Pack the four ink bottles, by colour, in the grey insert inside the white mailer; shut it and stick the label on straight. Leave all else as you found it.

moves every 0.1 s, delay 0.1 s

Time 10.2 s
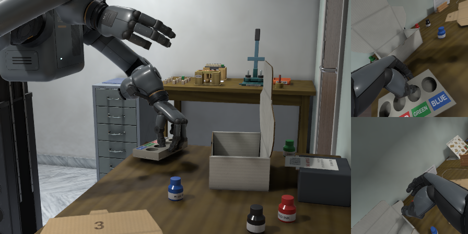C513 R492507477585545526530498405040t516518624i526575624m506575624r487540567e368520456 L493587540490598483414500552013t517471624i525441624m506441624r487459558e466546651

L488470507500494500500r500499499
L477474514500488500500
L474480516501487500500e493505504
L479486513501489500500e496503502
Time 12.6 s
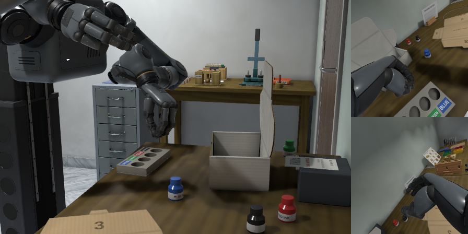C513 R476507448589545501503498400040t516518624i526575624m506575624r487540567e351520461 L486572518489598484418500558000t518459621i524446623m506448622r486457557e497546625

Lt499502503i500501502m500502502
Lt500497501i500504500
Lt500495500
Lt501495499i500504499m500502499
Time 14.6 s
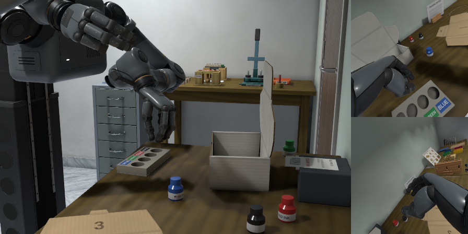C513 R476507447589545501503498400040t516518624i526575624m506575624r487540567e351520461 L485575519490598483414500551009t516466623i525440625m506441625r487460564e495548625

L498507503500494500500t500507500i501493500m500493500
L498507503500495500500t500503500i500498500m500497500
L498506503501495500500t500507500i501494500m500494500
L498506502501495500500t500503500i500497500m500497500
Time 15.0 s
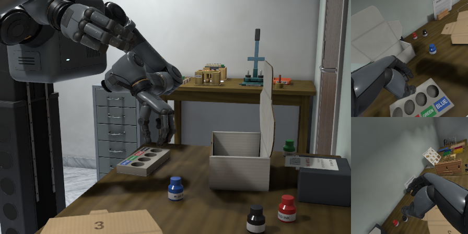C513 R476507447589545501503498400040t516518624i526575624m506575624r487540567e351520461 L484578521491598482410500543021t516472623i525434625m506435625r487460566e493551625

L498506502500494500500t501505501i501495500m500494500
L498506503500495499500
L498504502500497500500
L499501501500499500500t500501500
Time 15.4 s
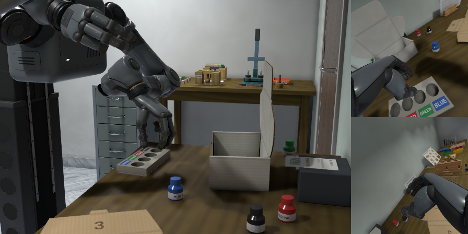C513 R476507447589545501503498400040t516518624i526575624m506575624r487540567e351520461 L483580522493598482407500536032t517477624i526429625m506428625r487460566e491553624

hold
hold
L500509499m500501500
L500517499e499500503
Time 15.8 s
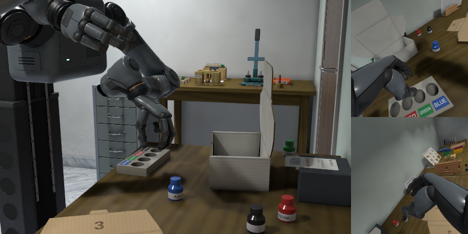C513 R476507447589545501503498400040t516518624i526575624m506575624r487540567e351520461 L483581522493598482407500536033t517478624i526429625m506428625r487460566e490553624

L500519500e499500504
L501518500e498501504
L500517500
L500515500
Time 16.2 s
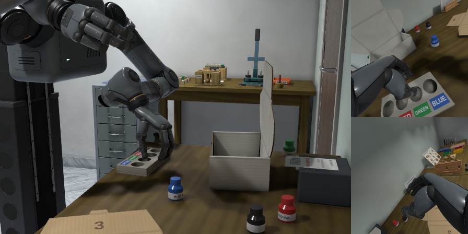C513 R476507448589545501503498400040t516518624i526575624m506575624r487540567e351520461 L483589522493598482407500536033t517478624i526429625m506429625r487460566e490554625

L500509500
hold
hold
Lt500497500i500503500m500503500
Lt500494500i499505500m500506500
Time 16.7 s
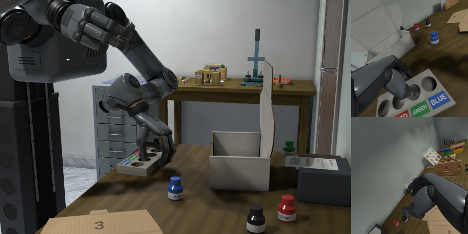C513 R476507447589545501503498400040t516518624i526575624m506575624r487540567e351520461 L483592521493598482407500536033t517478624i526429625m506429625r487460566e489554626

Li499505500
Lt500495500i499506500m500506500
Lt500496500i499506500m500506500
Lt500495500i499506500m500506500
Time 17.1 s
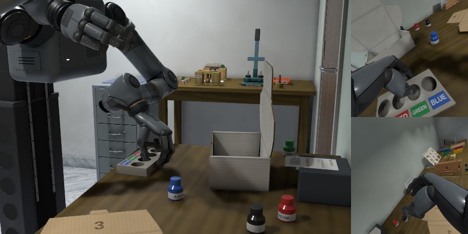C513 R476507447589545501503498400040t516518624i526575624m506575624r487540567e351520461 L483592521493598482407500536021t517472624i525435625m506435625r487460566e489554626

Lt500495500i499506500m500506500
Lt500498499i500502499m500502499
Lt501492497i500504498m500504497r500500499
Lt501485495i500506497m500506496r500500497
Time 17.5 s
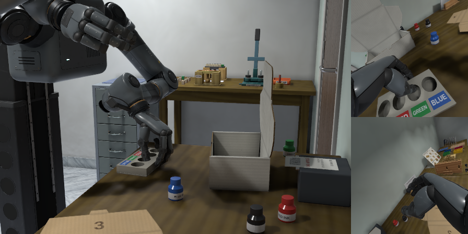C513 R476507448589545501503498400040t516518624i526575624m506575624r487540567e351520461 L483592521493598482407500536015t517471624i525439625m506440626r487460566e489554626

Lt502481494i499508497m500508496
Lr500500497
Lt502483495r500500497
Lr500500497
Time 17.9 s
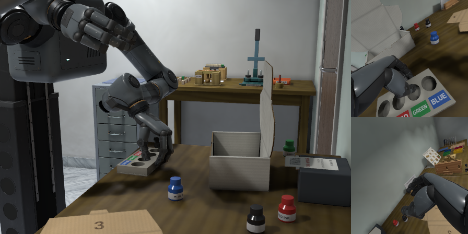C513 R476507447589545501503498400040t516518624i526575624m506575624r487540567e351520461 L483592521493598482407500536013t517469623i525440624m506440624r487460563e489554626

Lr500500497
L500498500
L499489500r500499497
L500479500
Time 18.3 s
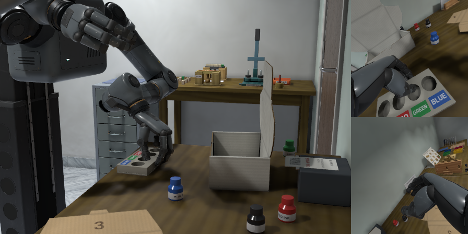C513 R476507447589545501503498400040t516518624i526575624m506575624r487540567e351520461 L483592522493598482407500536013t517469623i525440624m506440624r487460559e489554626

L504473499e507495495
L510471497500499499500r500499499e510493492
L522471494500497498500e511492490
L534473491499496497500e512491489
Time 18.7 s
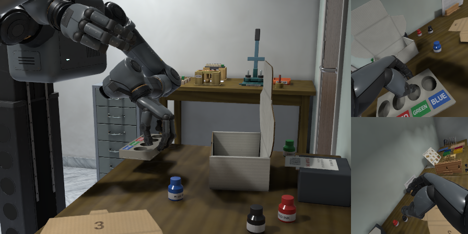C513 R476507448589545501503498400040t516518624i526575624m506575624r487540567e351520461 L486580521495598482406501535013t517469623i525440624m506440624r487458557e491552623

L541475489499495496500e513489489
L544478488499494496500e513488488
L546480488499494496500e513487488
L547483488499495495500e512487489
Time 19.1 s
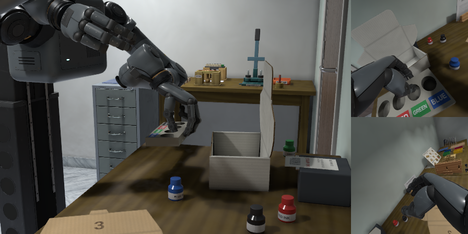C513 R476507447589545501503498400040t516518624i526575624m506575624r487540567e351520461 L505569515501598480404507527013t517469623i525440624m506440624r487458557e497548618

L548487487499494495500e511488488
L549491487498494495500e510488487
L548493487498494495500e509488488
L545495488499495495500
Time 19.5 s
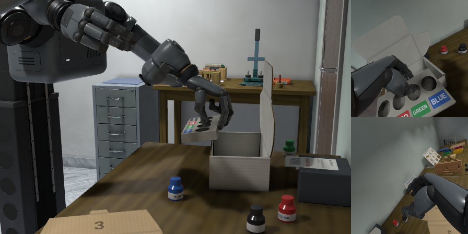C513 R476507447589545501503498400040t516518624i526575624m506575624r487540567e351520461 L526565509510597479403514519013t517469623i525440624m506440624r487458557e502542613

L536497491499496496500
L525498494499497497500
L512499497499498498500
L504500499
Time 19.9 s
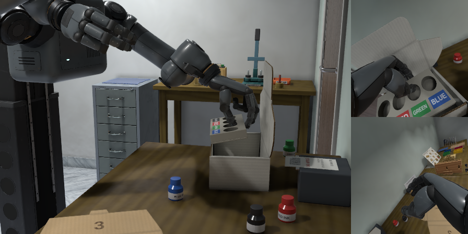C513 R476507447589545501503498400040t516518624i526575624m506575624r487540567e351520461 L541563505515597479403518513013t517469623i525440624m506440624r487458557e504538608

hold
hold
L501509500500501499500
L503518500500502500500
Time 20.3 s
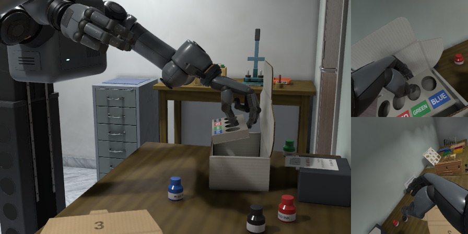C513 R476507447589545501503498400040t516518624i526575624m506575624r487540567e351520461 L541564505516596479403519513013t517469623i525440624m506440624r487458557e504538607

L504523501500502500500
L503525501e497504503
L501526500e497504502
L500527500
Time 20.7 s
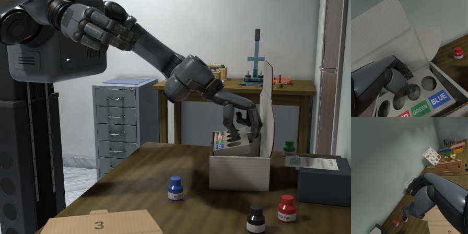C513 R476507448589545501503498400040t516518624i526575624m506575624r487540567e351520461 L542574505516596479403519515013t517469623i525440624m506440624r487458557e502540609

L500525500
L501521500
L501516500
L500514500
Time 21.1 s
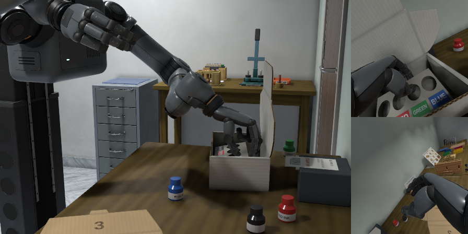C513 R476507447589545501503498400040t516518624i526575624m506575624r487540567e351520461 L543585505516596479403519515013t517469623i525440624m506440624r487458557e500543609

L500512500
L501511500
L502510501
L501510501
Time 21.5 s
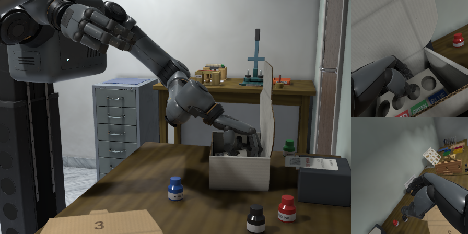C513 R476507447589545501503498400040t516518624i526575624m506575624r487540567e351520461 L543590504516596478403519515013t517469623i525439624m506440624r487458557e499545608

L500507500
L500503500
hold
hold
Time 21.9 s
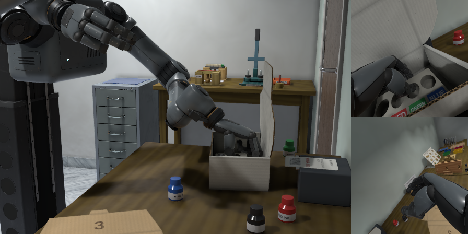C513 R476507448589545501503498400040t516518624i526575624m506575624r487540567e351520461 L543592505516596478403519515013t517468623i525438625m506439625r487458557e498546608

L500501500t500492498i500505499m500504499
Lt500501500i500501500m500501500
L500501500i500499500m500499500
Lt500502500i500499499m500499499
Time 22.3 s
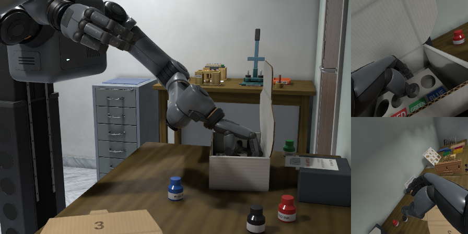C513 R476507447589545501503498400040t516518624i526575624m506575624r487540567e351520461 L543592505516596479403519515015t517469623i525437625m506439625r487458557e498546608

Lt500502500i500498500m500498500
L500498500t500502500i500497500m500497500
L499491500t500503500i500497500m500496500e505495501
L498483500t500502500
L494475501t500501500m500499500
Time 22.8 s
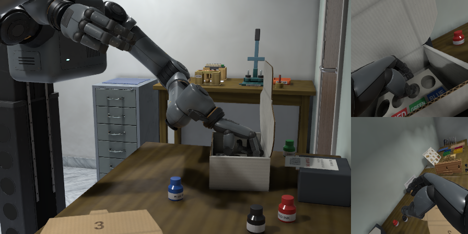C513 R476507447589545501503498400040t516518624i526575624m506575624r487540567e351520461 L543591505516596478403519515021t517472623i525434625m506435625r487458557e499545608

L490469501m500499500r500501504
L487463502r500501505
L486460506500501500500t500503500i500497500m500497500r500501505e507492506
L485463518499502500500r500501505e506493520
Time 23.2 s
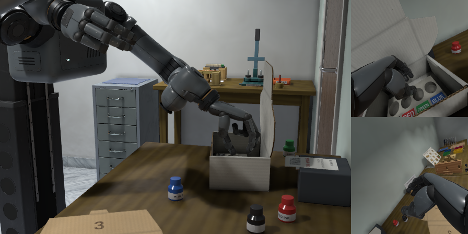C513 R476507447589545501503498400040t516518624i526575624m506575624r487540567e351520461 L539578505516596478403519515023t517473623i525433625m506433625r487459560e501543610

L484469531498503500500r500501505e502496534
L486475541497504499500t500503500i500497500m500497500
L489478546497506499500
L498478546497508501500t500504500i500496500m500496500
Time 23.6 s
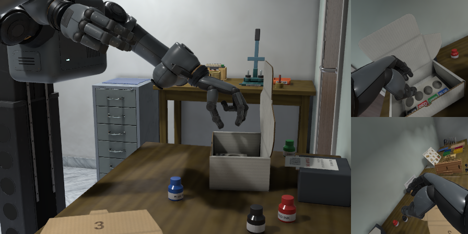C513 R476507447589545501503498400040t516518624i526575624m506575624r487540567e351520461 L533563517516595474404521518030t517476623i526430625m506430625r487460566e502541623

L509476544497509502500i500498500m500498500e492479557
L520475541497511503500t500503500i500498500m500497500e492470554
L527474536497512504500e492466547
L533474532498512504500i500499500e495463536
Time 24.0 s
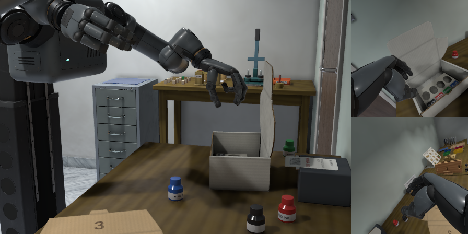C513 R476507448589545501503498400040t516518624i526575624m506575624r487540567e351520461 L536553536510594468407520531037t517480623i526426625m506427625r487460566e499533648

L537474528498512504500
L539474525498513504500
L541476524498513505500
L543480524498513505500
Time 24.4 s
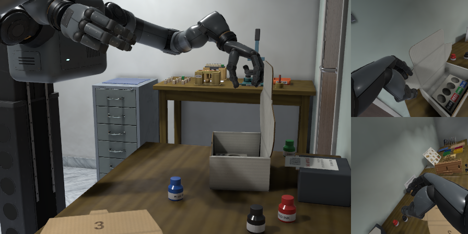C513 R476507448589545501503498400040t516518624i526575624m506575624r487540567e351520461 L551542548498594465414516548039t517481623i526426625m506425625r487460566e497517660

L545487522498513505500
L544503516499513505500
L541519508499512505500
L532535499500509503500
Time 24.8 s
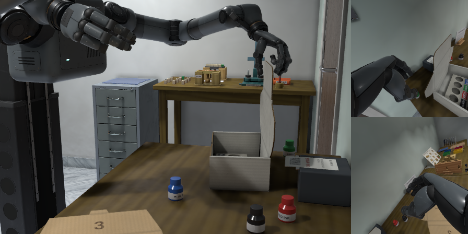C513 R475507448589545501503498400040t516518624i526575624m506575624r487540567e351520461 L571537557483592464424511564039t517481623i526426625m506425625r487460566e502511657

L522545493500505501500
L515549489501502501500
L511549488501501500500
L510547487501501500500
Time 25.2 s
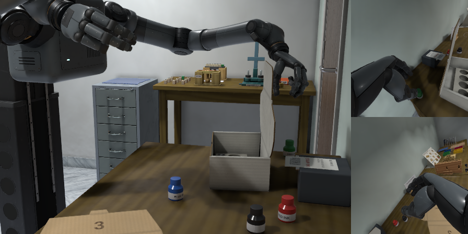C513 R476507447589545501503498400040t516518624i526575624m506575624r487540567e351520461 L582555555476591466430508571039t517481623i526426625m506425625r487460566e507519644

L509545488
L508536491
L505525494500500500500
L502512497
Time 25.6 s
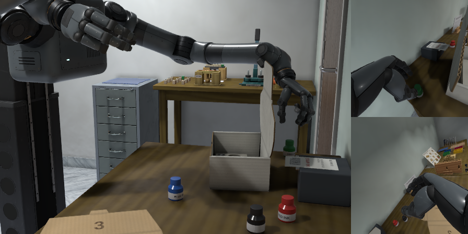C513 R476507447589545501503498400040t516518624i526575624m506575624r487540567e351520461 L585574550475591467431507572039t517481623i526426625m506425625r487460566e508526634

hold
L500500500
hold
L500501500m500501500
L498507498
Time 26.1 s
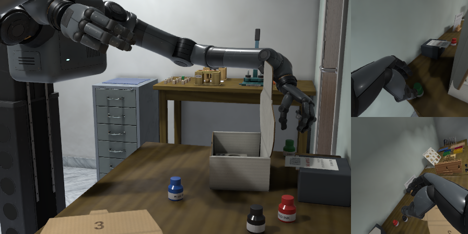C513 R476507448589545501503498400040t516518624i526575624m506575624r487540567e351520461 L586577549475591467431507572039t517481623i526426625m506425625r487460566e508527632

L496513496
L496515495t500495500i500503500m500503499
L496515495t500498500m500503500e500502497
L496514495t500498500i500502500m500502500e500502497
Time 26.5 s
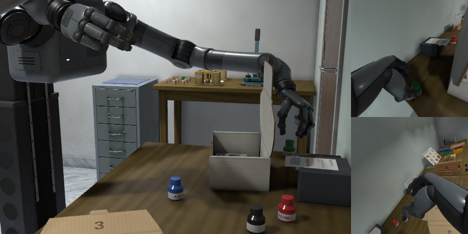C513 R476507448589545501503498400040t516518624i526575624m506575624r487540567e351520461 L585582547475591467431507572037t517480623i526426625m506427625r487460566e508529630

L497511496t500493499i500504499m500504499r500500498
L498507497t500499500i500501500m500500499r500499500
Lt500501500m500499500r500500501
hold
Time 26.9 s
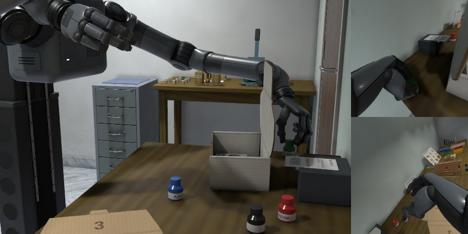C513 R476507447589545501503498400040t516518624i526575624m506575624r487540567e351520461 L583587546475591467431507572028t517475623i526430624m506430624r487460566e507530629

Lt500499501i500502500m500502501
Lt500496500i500505500m500504500
Lm500505500
Lt500495500i500505500m500505500
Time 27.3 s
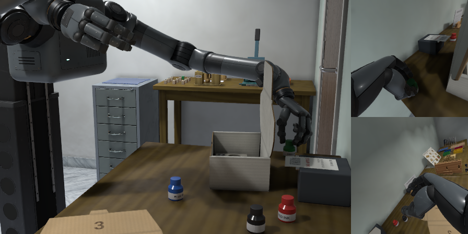C513 R476507448589545501503498400040t516518624i526575624m506575624r487540567e351520461 L583587545475591467431507572026t517475623i525432625m506432625r487460567e507530629

Li500505500m500505500
Lt500497500i500505500m500505500
Lt500501500i500500499m500505500
Lt500499500i500502500m500501500
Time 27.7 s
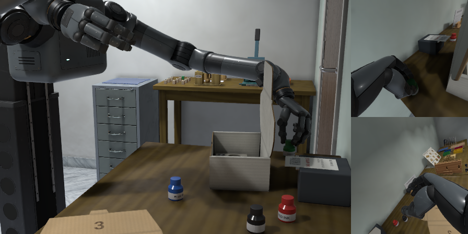C513 R476507447589545501503498400040t516518624i526575624m506575624r487540567e351520461 L583586545475591467431507572019t517472624i525436625m506437625r487460567e507530629

Lt501492498i500504499m500502499r500500499
Lt501486496i499507498m500504497r500500497
Lt501487497m500504498
Li499507498m500504498r500500497
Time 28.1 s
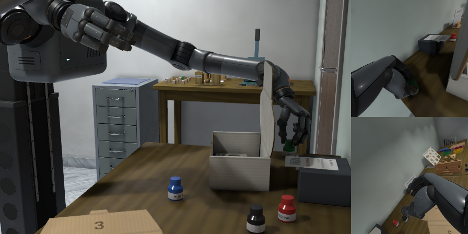C513 R476507448589545501503498400040t516518624i526575624m506575624r487540567e351520461 L583587546475591467431507572017t517471623i525437625m506438624r487460565e507530629

Lm500505498r500500497
Lt501488497r500500497
Lr500500497
L500499500t502487496i499508498r500500497
L500490500
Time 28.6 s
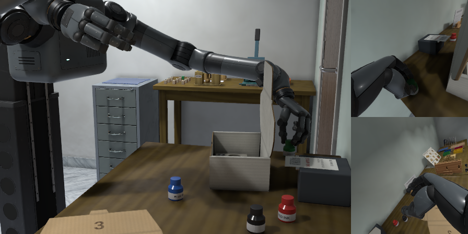C513 R476507448589545501503498400040t516518624i526575624m506575624r487540567e351520461 L583587546475591467431507572017t517471623i525437625m506438624r487460561e507530629

L499478501r500499498
L494470506t502486496m500506498r500499498
L487468513
L479470523t502485496i499509497r500499499
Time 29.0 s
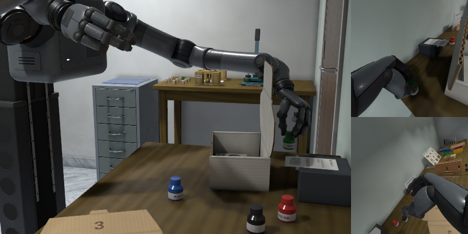C513 R476507447589545501503498400040t516518624i526575624m506575624r487540567e351520461 L582579546475591467431507572017t517471623i525437625m506438624r487459558e508528633

L471474530
L467477534r500498499
L467477535e476480546
L467476534e475474543
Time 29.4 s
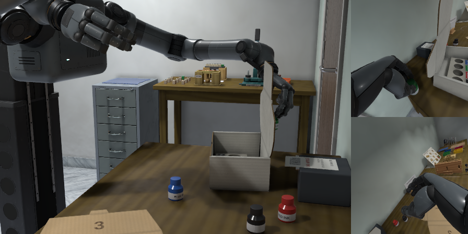C513 R476507448589545501503498400040t516518624i526575624m506575624r487540567e351520461 L571567559476591467430507571016t517471623i525437625m506438624r487458557e501523653

L466476534
L466477533
L465477529
L462479514500499501500
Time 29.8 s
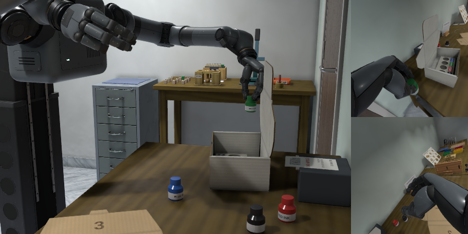C513 R476507448589545501503498400040t516518624i526575624m506575624r487540567e351520461 L557556574476591467431507572016t517471623i525437625m506438624r486457556e489510671

L461484496500498501500
L470495474500498501500
L483505457500498501500
L493510449500498500500
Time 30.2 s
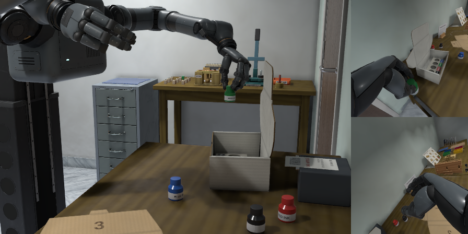C513 R475507448589545501503498400040t516518624i526575624m506575624r487540567e351520461 L541550573476591467429507570016t517471623i525437625m506438624r486457556e482497677

L497512448500498500500
L496512448499498500500
L495512448499498500500
L496512448500498500500
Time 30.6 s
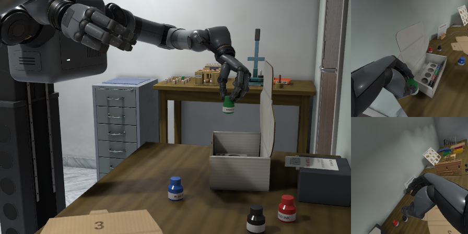C513 R476507448589545501502498400040t516518624i526575624m506575624r487540567e351520461 L538555550477591466427506568016t517471623i525437625m506438624r486457556e493516665

L497513448500497499500
L498514449500497499500
L498514450500497500500
L498514450500497500500
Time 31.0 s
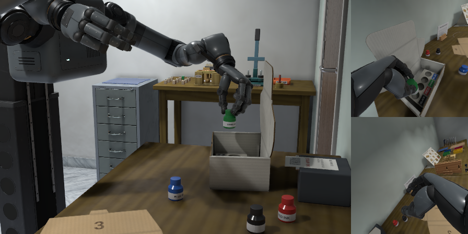C513 R476507447589545501502498400040t516518624i526575624m506575624r487540567e351520461 L536560528478591465424507565016t517471623i525437625m506438624r486457556e501530646

L499516453500497499500
L503522466500497499500
L506528481
L506529493499498500500e495509491
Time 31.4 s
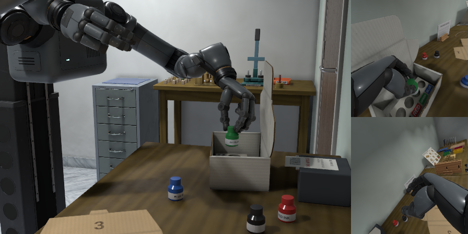C513 R476507447589545501502498400040t516518624i526575624m506575624r487540567e351520461 L535567508480591465422507562016t517471623i525437625m506438624r486457556e504538627

L504525499
L501514501
hold
L500500501
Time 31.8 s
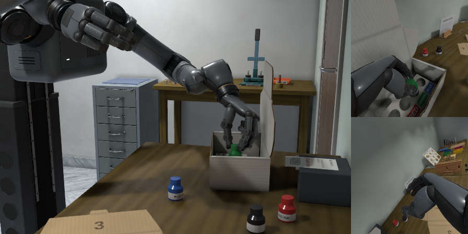C513 R476507448589545501503498400040t516518624i526575624m506575624r487540567e351520461 L537577506480591464421507560016t517471623i525437625m506438624r486457556e502541625

hold
hold
hold
L500501500
L501504500
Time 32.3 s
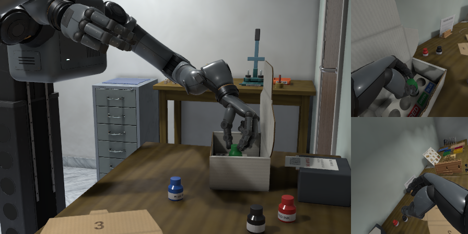C513 R476507448589545501503498400040t516518624i526575624m506575624r487540567e351520461 L537577506480591463421507560016t517471623i525437625m506438624r486457556e501541625

L501505500
L500505500
L500506501
L500506501
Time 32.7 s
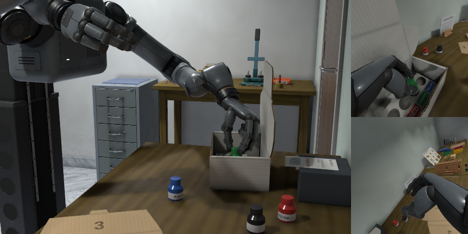C513 R476507447589545501503498400040t516518624i526575624m506575624r487540567e351520461 L537579506480591464421507560016t517471623i525437625m506438624r486457556e501542625

L500505500
L500505499
L500506500
L500506500
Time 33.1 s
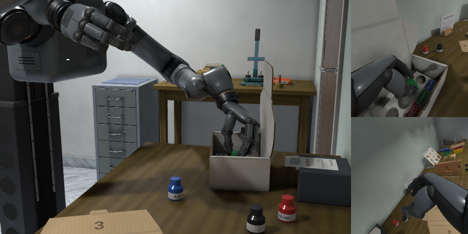C513 R476507447589545501503498400040t516518624i526575624m506575624r487540567e351520461 L537582506480591463421507560016t517471623i525437625m506438624r486457556e500543625

L500505500
L500505500
L500505501
hold
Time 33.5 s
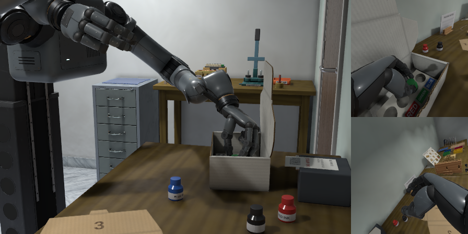C513 R476507447589545501503498400040t516518624i526575624m506575624r487540567e351520461 L537584506480591463421507560016t517471623i525437625m506438624r486457556e500543624

L500500500
L500500500
hold
hold
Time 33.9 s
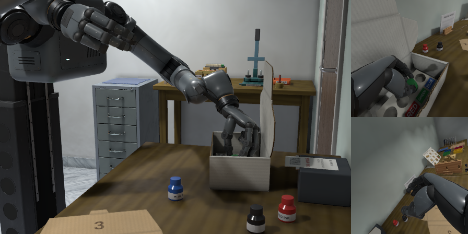C513 R476507447589545501503498400040t516518624i526575624m506575624r487540567e350520461 L537584506480591463421507560016t517471623i525437625m506438624r486457556e500544624

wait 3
Lt501493498i500504499m500503499
L500501500t500501500i500499500m500499500
hold
Lt500501500i500498500m500498500
Lt500502500i500498500m500498500
L500498500t500503500i500497500m500497500
L500490500t500505500i500495500m500494500r500502504
